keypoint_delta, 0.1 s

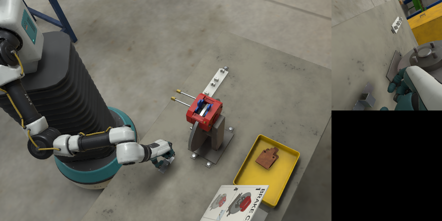R -140 1132 462, 31 92 -23, 59 0 81, 17, tips 17 25 107, 17 69 107, 6 44 74, -10 40 66, -21 39 60. Base. Camera 1950, -11 85 52, 99 13 0

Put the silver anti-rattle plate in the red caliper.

R495516501499500494504500501t500500500i500500500m500500500r500500500l500500500
